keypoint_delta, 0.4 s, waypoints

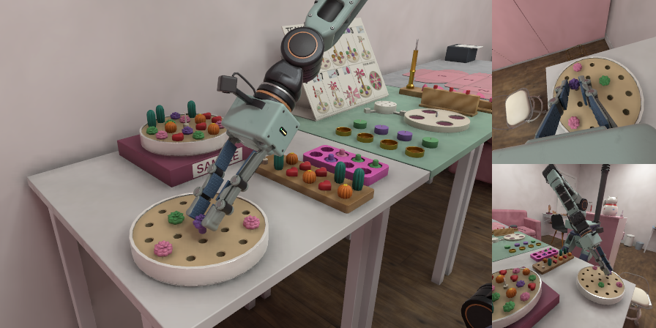R -61 298 494, -52 70 -48, -67 0 74, 25. Camera 377, -1 41 91, 100 2 0

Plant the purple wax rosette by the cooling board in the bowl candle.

R500518501496500503504500494
